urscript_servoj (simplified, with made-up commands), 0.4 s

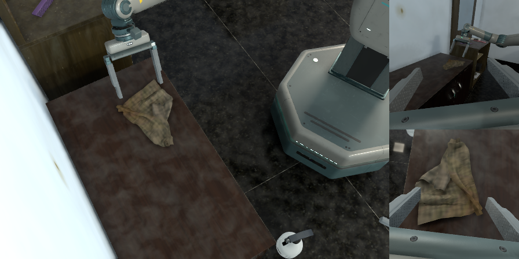R joints 42 64 -20 72 -89 91 -66, 623 -589 599, 30 42 -85, 87 -49 6, 128. L joints 48 41 -22 92 -52 73 -42, 630 175 807, 4 -100 -7, -98 -5 21, 128. Torso joints 348. Camera 1133 -57 1664, -40 -25 -88, -55 83 1
right: servoj([0.7363, 1.1221, -0.3420, 1.2557, -1.5573, 1.5893, -1.1488])
right: rq_move(0)
left: servoj([0.8291, 0.7233, -0.3808, 1.6088, -0.9024, 1.2722, -0.7350])
left: rq_move(0)
set_torso([0.348])

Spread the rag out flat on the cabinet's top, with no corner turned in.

right: servoj([0.8695, 1.0393, -0.4145, 1.1892, -1.5968, 1.6866, -1.2753])
